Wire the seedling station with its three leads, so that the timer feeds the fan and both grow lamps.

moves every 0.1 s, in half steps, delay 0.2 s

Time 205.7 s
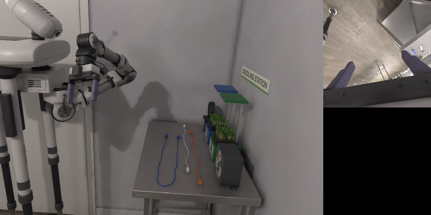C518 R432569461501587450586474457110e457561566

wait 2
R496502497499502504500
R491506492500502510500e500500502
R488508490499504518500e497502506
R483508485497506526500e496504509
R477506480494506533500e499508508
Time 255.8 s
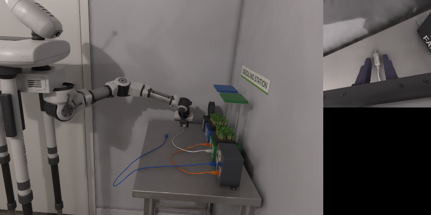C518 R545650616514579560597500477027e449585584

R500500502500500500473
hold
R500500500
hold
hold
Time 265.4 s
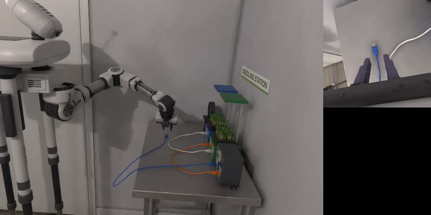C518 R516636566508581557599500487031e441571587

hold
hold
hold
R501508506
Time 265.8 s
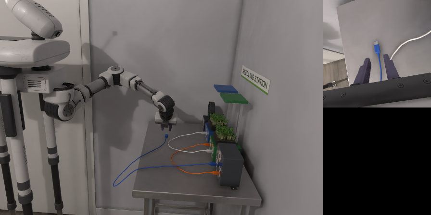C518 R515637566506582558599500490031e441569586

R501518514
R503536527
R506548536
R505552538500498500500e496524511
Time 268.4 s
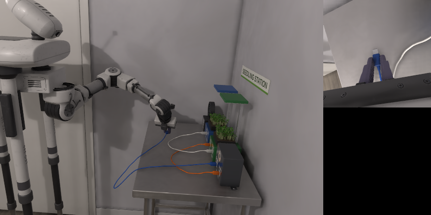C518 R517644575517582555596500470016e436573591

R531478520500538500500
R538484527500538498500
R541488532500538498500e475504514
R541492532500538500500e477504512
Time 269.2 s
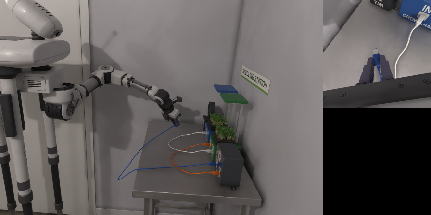C518 R530636584542582540569501427016e425571596

R544500526500540500500e497524507
R544502528500538500500e501528506
R544502526500538498500e505530505
R544504526500538498500
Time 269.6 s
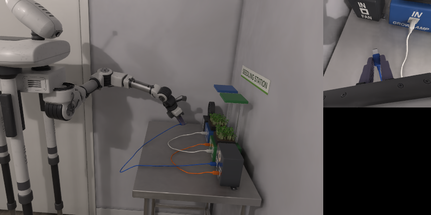C518 R540636591552582525543500410016e423575598

R544504526500538500500
R542504524502538500500
R539504521502534498500
R531504520500528498500
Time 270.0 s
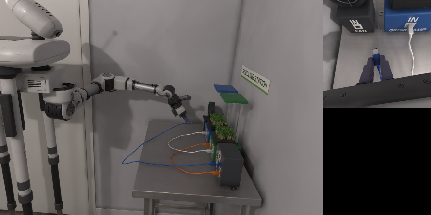C518 R549637596557582510517500402016e425582599

R522504514500520500500
R515502509500514500500
hold
hold
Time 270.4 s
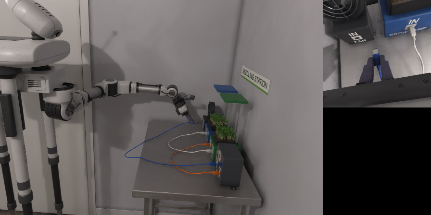C518 R555638600558582499499500400016e430590598

hold
hold
R504504509
R508508522502500500500e513498494
R515514537
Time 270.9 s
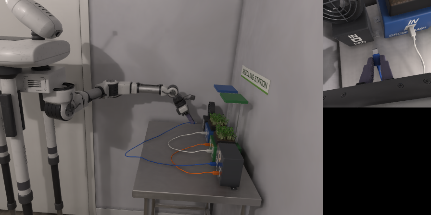C518 R556638600558582498497500400016e431591597

R523518549
R528518546
R532514534
R533506518
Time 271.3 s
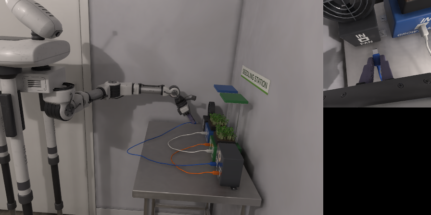C518 R559640607558582499497500400016e435593595

R531504510
R528500505
R524500500
R523500498
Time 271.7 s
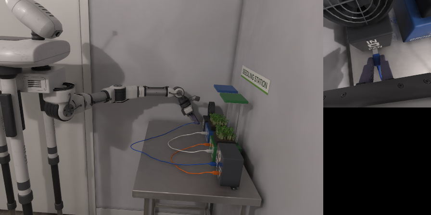C518 R565643612558582498497500400016e444596590

R525500498
R531500498
R535502498
hold
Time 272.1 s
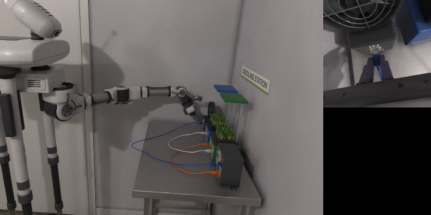C518 R567642612555583498497500400016e449596585

R535502498
hold
hold
R517504497
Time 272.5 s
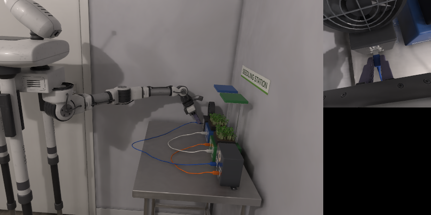C518 R568642612554584498497499400016e451596583

R502504498502500490510
R500504498
hold
hold
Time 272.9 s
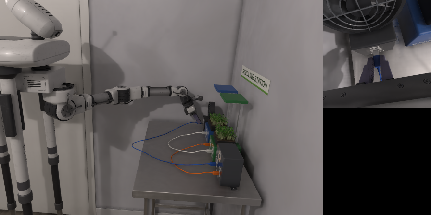C518 R568642612556583498497500400016e449596586

hold
hold
R498500500
R492500499e488492510
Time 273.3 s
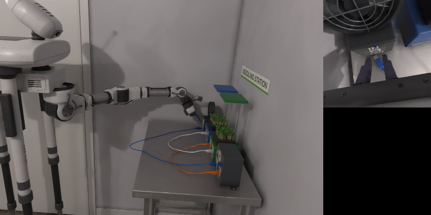C518 R568643612557582498497500400026e448596586

R488500500
R490500500
hold
hold
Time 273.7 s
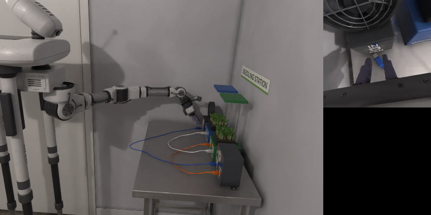C518 R567642612558582499497500400026e446595588

R500500500500500500474
R500498500
hold
hold
hold
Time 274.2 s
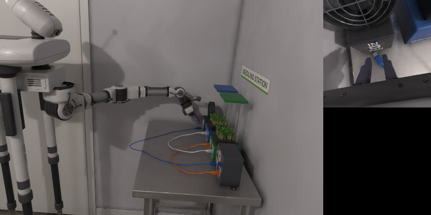C518 R566643612558582499497500400026e445596589

hold
hold
hold
hold
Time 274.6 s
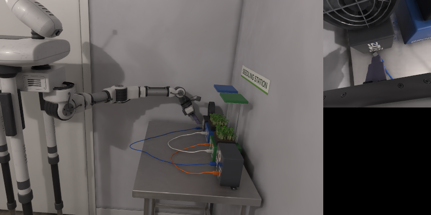C518 R566643612558582498497500400000e445595589

hold
R512500500
R522500500
R519502497
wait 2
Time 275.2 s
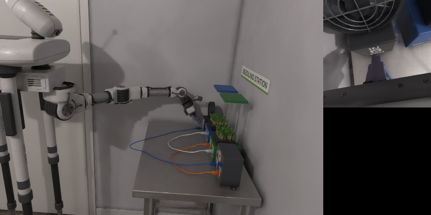C518 R569643612558582498497500400000e448596586

R500498502
hold
hold
R498500500
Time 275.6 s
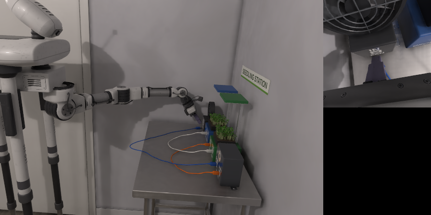C518 R569643612558582498497500400000e449596585

R496500499
hold
hold
hold
R512500500
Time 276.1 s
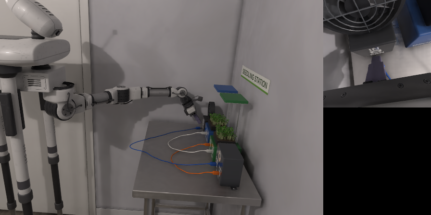C518 R569643612558582498497500400000e448596586

R522500500
R519502497
hold
hold
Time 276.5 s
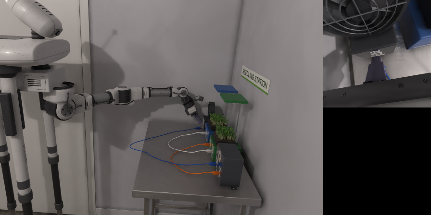C518 R571642612558582498497500400000e452596583

hold
hold
hold
R496500501
hold
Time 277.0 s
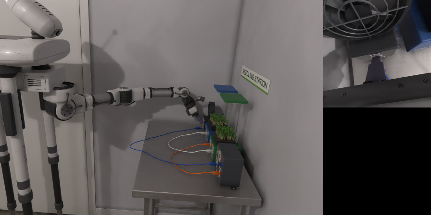C518 R572643612558582498497500400000e453596582

hold
hold
R514498499
R525498498
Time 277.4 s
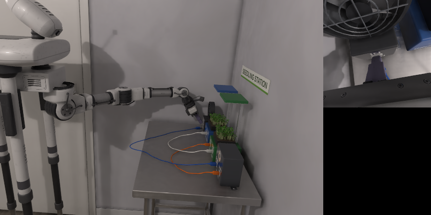C518 R571643612558582498497500400000e452596583

R521500498
hold
hold
R508500499
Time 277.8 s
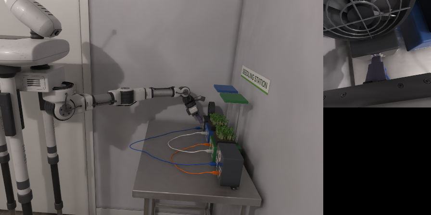C518 R572643612556583498497500400000e456596579

R498500498
R496500497
hold
hold
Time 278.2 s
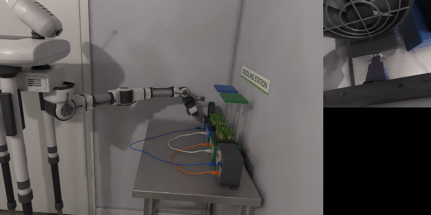C518 R572643612557582498497500400000e454596581

hold
hold
hold
R512500500
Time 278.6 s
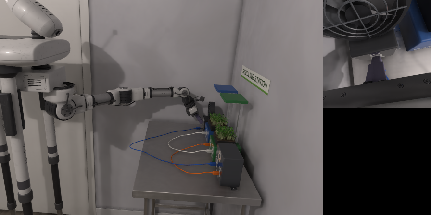C518 R572643612557582498497500400000e453596582

R524500500
hold
R523502498
hold
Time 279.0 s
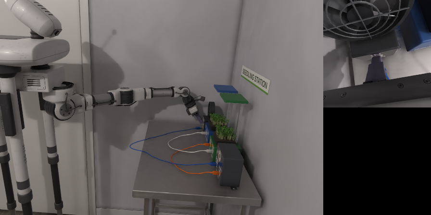C518 R572642612556583498497500400000e455596580

hold
R510500500
R498500500501496494531
R480498496501488494500
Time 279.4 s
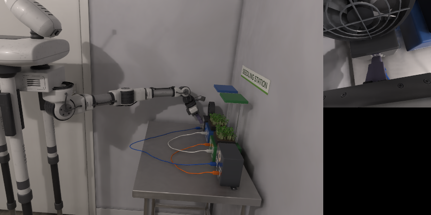C518 R572642612555583498496500400000e457596578

R461496493501478494500
R453492491499470494500e422464561
R457492488499464494500
R464494487499466496500
